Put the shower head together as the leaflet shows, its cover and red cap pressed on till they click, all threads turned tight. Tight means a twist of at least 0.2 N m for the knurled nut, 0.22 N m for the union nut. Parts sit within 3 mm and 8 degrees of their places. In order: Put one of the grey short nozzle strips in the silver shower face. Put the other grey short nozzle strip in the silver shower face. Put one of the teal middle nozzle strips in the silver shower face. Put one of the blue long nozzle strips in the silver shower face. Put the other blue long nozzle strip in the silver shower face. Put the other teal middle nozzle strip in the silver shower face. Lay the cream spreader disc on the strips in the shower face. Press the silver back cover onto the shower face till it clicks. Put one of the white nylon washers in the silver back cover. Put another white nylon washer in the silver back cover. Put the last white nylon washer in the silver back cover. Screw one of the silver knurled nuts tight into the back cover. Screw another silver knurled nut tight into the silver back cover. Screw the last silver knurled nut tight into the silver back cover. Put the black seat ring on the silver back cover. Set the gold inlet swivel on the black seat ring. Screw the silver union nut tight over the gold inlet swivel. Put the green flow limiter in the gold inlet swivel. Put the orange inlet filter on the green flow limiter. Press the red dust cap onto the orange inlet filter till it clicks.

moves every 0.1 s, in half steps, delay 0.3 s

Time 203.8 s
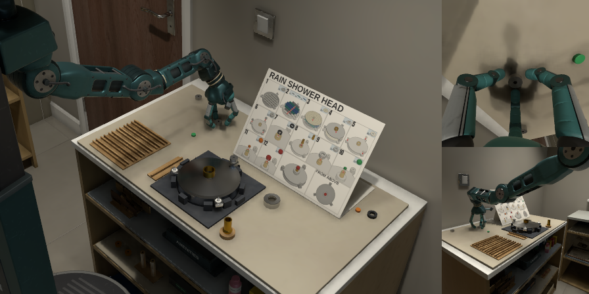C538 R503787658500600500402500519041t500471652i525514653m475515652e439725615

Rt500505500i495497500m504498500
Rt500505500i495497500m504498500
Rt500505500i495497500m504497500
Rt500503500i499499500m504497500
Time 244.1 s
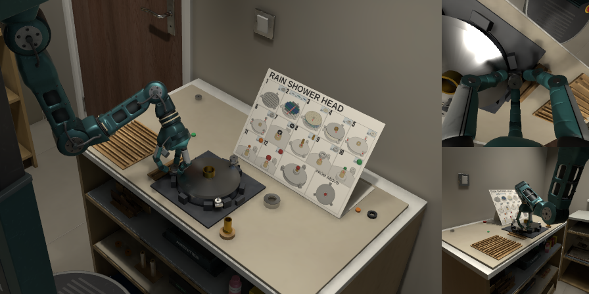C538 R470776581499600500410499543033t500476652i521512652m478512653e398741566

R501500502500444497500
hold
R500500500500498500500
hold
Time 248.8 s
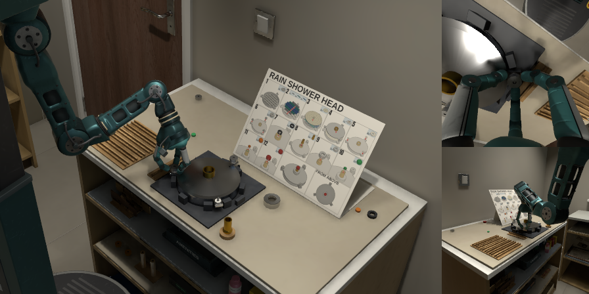C538 R470776582500600500427500569027t500475653i518510652m482510651e401740567

R508468581500470500500
R509464593502466499500
R511464594502466499500
R511464594502466499500
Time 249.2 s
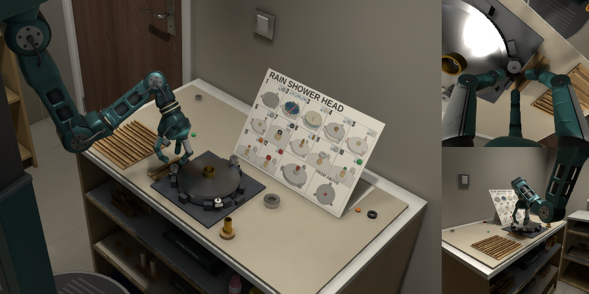C538 R471770591500600500420500560041t500471653i524514652m475515652e405738572

R511462594502464499500
R511462594503464498500
R509464596503466498500
R511464594502466499500
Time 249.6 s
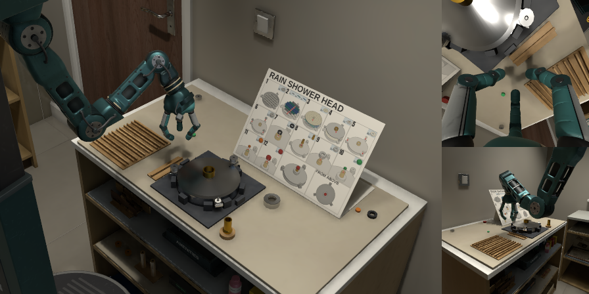C538 R473761612501600501407501536042t500471653i525514653m475515652e412734583

R511462594502466499500
R511462594502466499500
R509462596503464498500
R511462594502464496500
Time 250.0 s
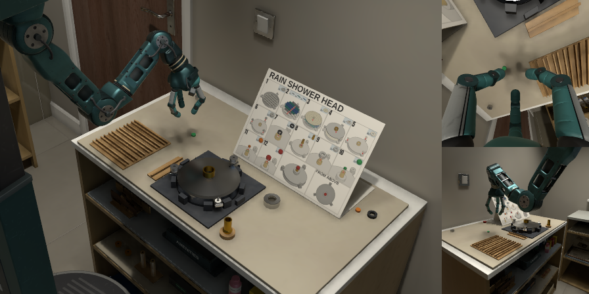C538 R476753633502600502401501511042t500471653i525514653m475515652e418727594

R511462594500466497500
R511462594500466497500
R511464594503466498500
R511464594503464498500
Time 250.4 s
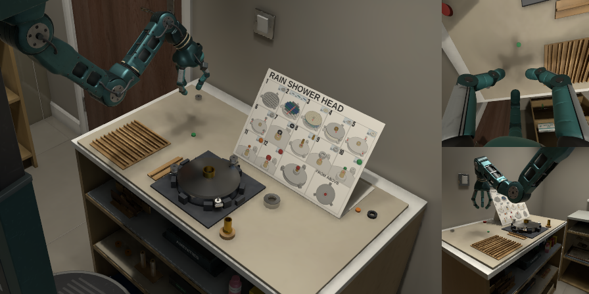C538 R478745654503600502401503483042t500471653i525514653m475515652e423717607

R511462594502464496500
R511462594502466496500
R510464590500468497500
R509468583502470499500
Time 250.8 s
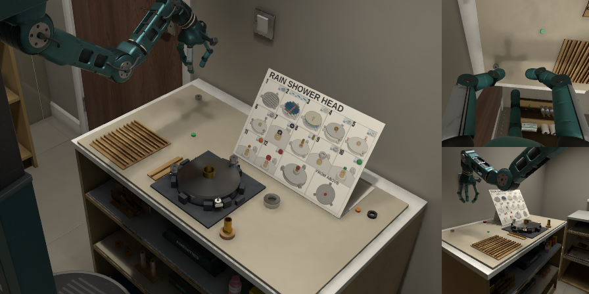C538 R481737675503600503410504458042t500471653i525514653m475515652e427703618

R508476561503478498500
R506484538503486498500
R503492518502492499500
R502498506
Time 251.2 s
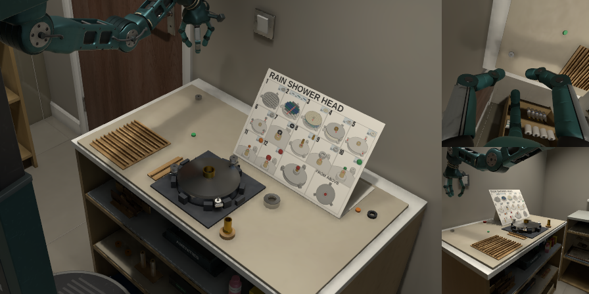C538 R483729694504600504422506438042t500471653i525514653m475515652e431683627

hold
hold
hold
hold
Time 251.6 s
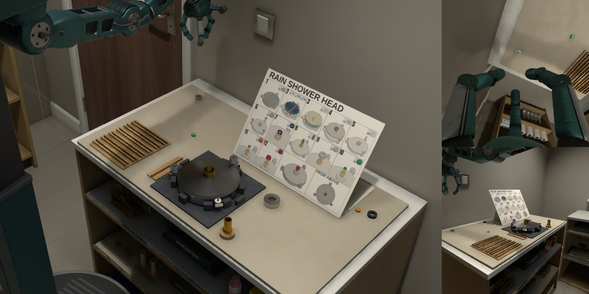C538 R483728698504600505425507434042t500471653i525514653m475515652e431679629

hold
R502500499
hold
hold
hold
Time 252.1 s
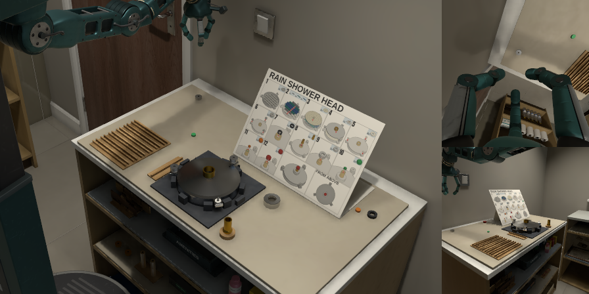C538 R484728698504600505425507434042t500471653i525514653m475515652e431679629

R500502500
R500510500e500512500
R500522500e500524500
R500532500e500534500
R500538500e500540500
R500548500e500544500
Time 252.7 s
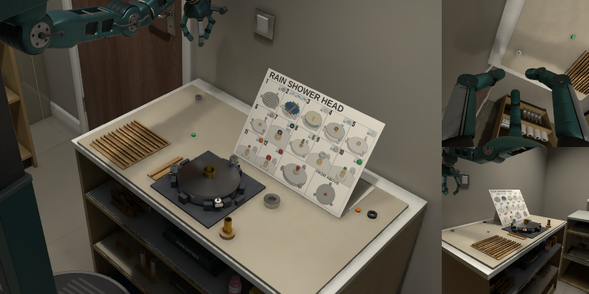C538 R484730697505600505425507434042t500471653i525514653m475515652e431682628

R500554500e500546500
R500550500e500546500
R500546500e500546500
R500544500e500544500
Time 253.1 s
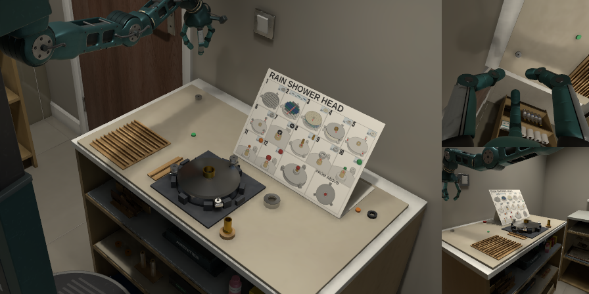C538 R484740698504600505425507434042t500471653i525514653m475515652e431691628

R500542500e500544500
R500542500e500544500
R500544500e500544500
R500544500e500544500
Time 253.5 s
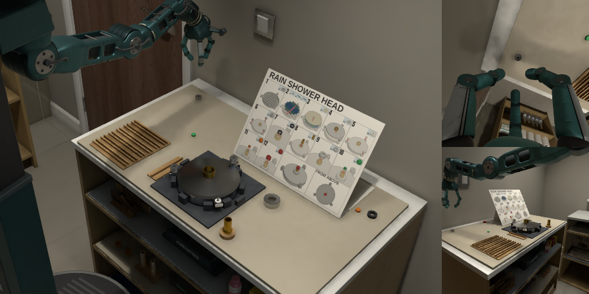C538 R484750698505600505425507434042t500471653i525514653m475515652e431701628

R500542500e500544500
R500542500e500544500
R500544500e500544500
R499546498e500546500
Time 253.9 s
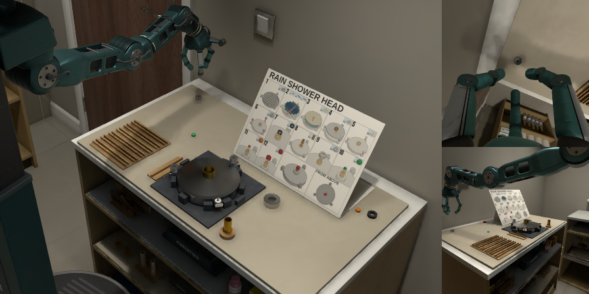C538 R484760698504600505425507434042t500471653i525514653m475515652e431711628

R499542498e500542500
R500536500e500536500
R500534500e500536500
R500532500e500536500
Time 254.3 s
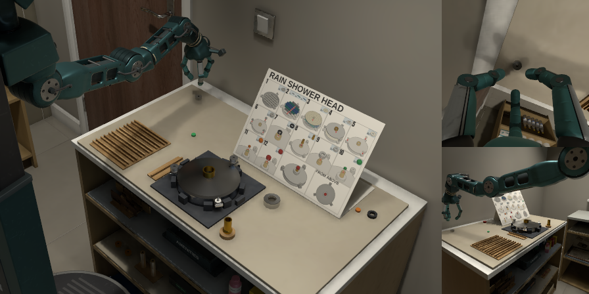C538 R484770697504600505425507434042t500471653i525514653m475515652e431721628

R500528500e501534502
R500516500e501524502
hold
hold
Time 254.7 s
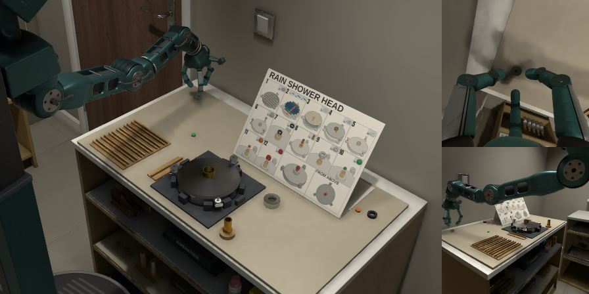C538 R484777697504600505425507434042t500471653i525514653m475515652e431729628

hold
hold
hold
R500514500
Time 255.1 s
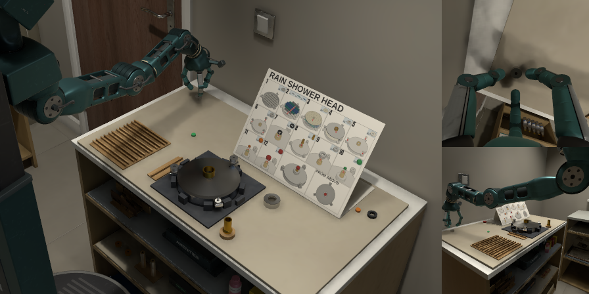C538 R484778697505600505425507434042t500471653i525514653m475515652e431730628

R498526501
R498534501
R500536500
R500528500
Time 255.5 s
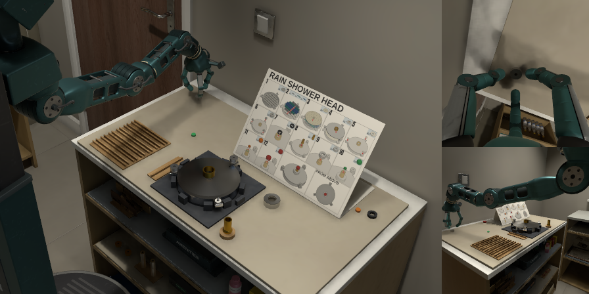C538 R484781698504600505425507434042t500471653i525514653m475515652e431730628

R500516500
R500508500
hold
hold
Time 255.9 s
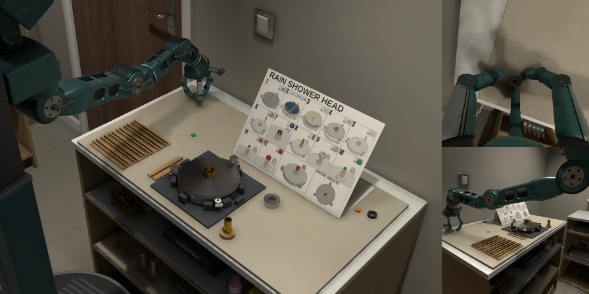C538 R484787698504600505425507434042t500471653i525514653m475515652e431731628

Rt500503500i498499500m502499500
Rt500505500i496497500m504498500
Rt500505500
Rt500505500i495497500m504498500
Rt500505500i495497500m504498500
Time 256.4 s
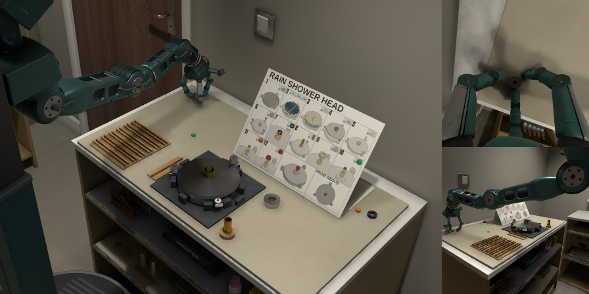C538 R484787697505600505425507434038t500473653i524514653m476514652e431731628

Rt500505500m504498500
Rt500505500i495497500m504498500
Rt500505500i495497500m504498500
Rt500503500i494497499m504498500
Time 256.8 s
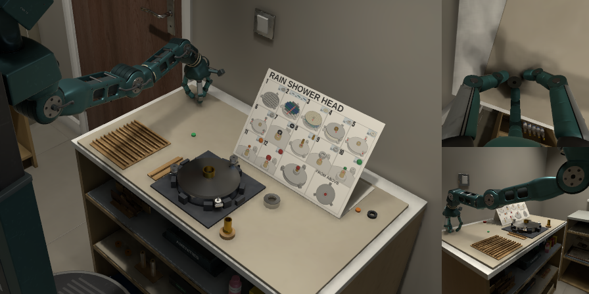C538 R484787697505600505425507434027t500479653i520512653m481511652e431731628

Rt500500499i494497499m500500499
Rt500504498i495497498m504498498
Rt500511495i488493494m512493494
Rt500517493i482489489m519489490
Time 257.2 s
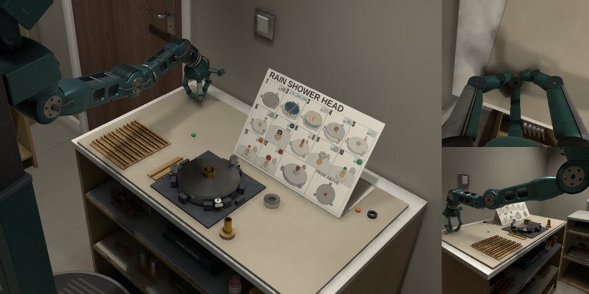C538 R484787697505600505425507434022t500482653i517510653m482510653e431731628

Rt500517492i479488488m521487488
Rt500511495i486492492m515491492
Rm516491492
Rt500511495
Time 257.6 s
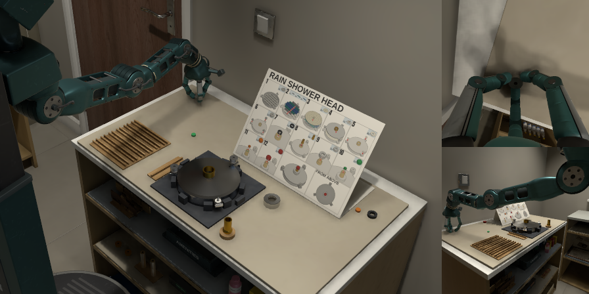C538 R484787698505600505425507434019t500484652i515509652m483510652e431731628

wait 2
R500498500
R500486500e500484500
R500468500e500466500
R500452500e500454500
R500446500e500454500
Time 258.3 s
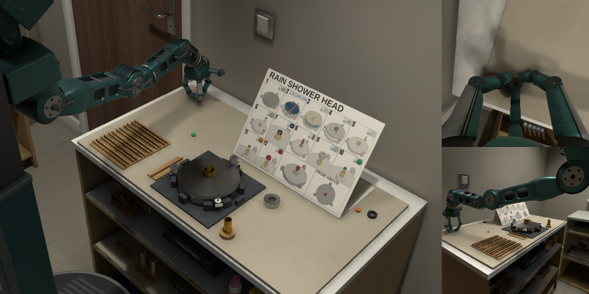C538 R484787697504600505425507434019t500484652i515509652m483510652e431730628

R500448500e500458500
R500454500i486493493m516490492e500460500
R500460500e500460500
R500464500e500460500
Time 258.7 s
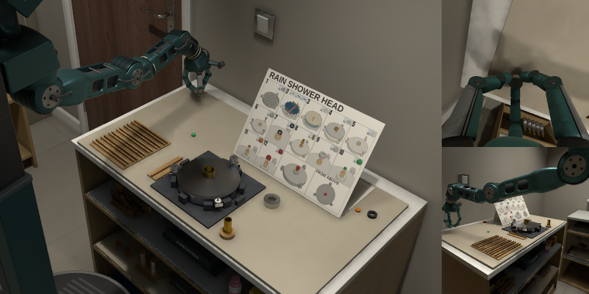C538 R484776698505600505425507434019t500484652i515509652m483510652e431720628

R500476500e500464500
Ri486494493m516490491e500480500
R500500500i486494493m516490491
Ri486494493m516490491
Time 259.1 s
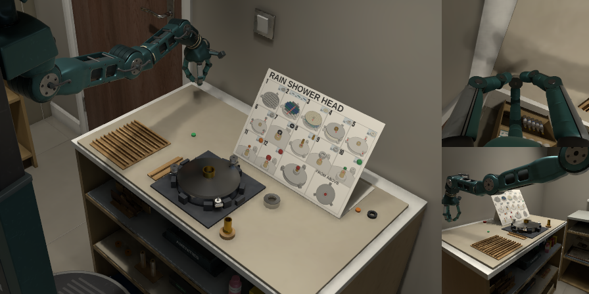C538 R484768698505600505425507434019t500484652i515509652m483510652e431712628

Ri486494493m516489491
Ri486494493m516489491
R501494494500502500500i486494493m516489491
R502488483500504500500t499511495i486494493m516489491
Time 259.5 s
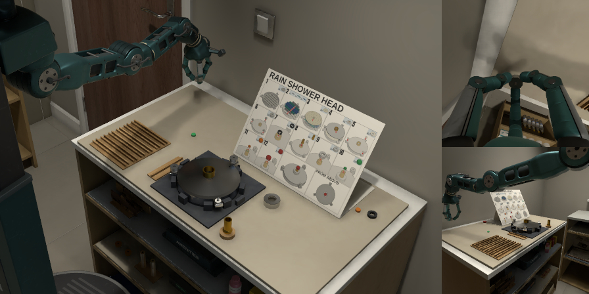C538 R484768698504600505425507434019t500484652i515509652m483510652e431711628

R507486462500508500500t499511495i486494493m516489491
R509490436500512500500t499511495i486494493m516489491
R513496413500518500500t499513493i483493491m518488489
R513498400498520501500t499515493i481492490m520487488
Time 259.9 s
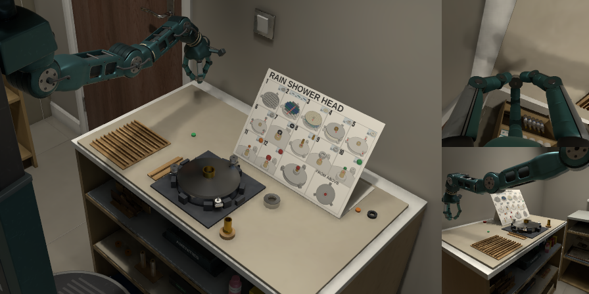C538 R484766695505600505424507436019t500484652i515509652m483510652e431718626

R515498396498520501500t499516492i480491489m521486487
R517500395498520501500t499516492i480491489m521486487
R517500395498522501500t499516492i480491489m521486487
R515500394498522501500t499516492i480491489m521486487
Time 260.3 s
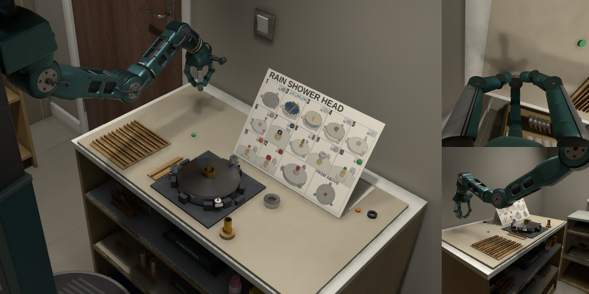C538 R486765676505600505416507446019t500484652i515509652m483510652e430735615

R517500395498522501500t499516492i480491489m521486487
R517500395498522501500t499516492i480491489m521486487
R515500396498520501500t499515492i480492489m521486487
R515500396498520501500t499515492i480492489m521486487
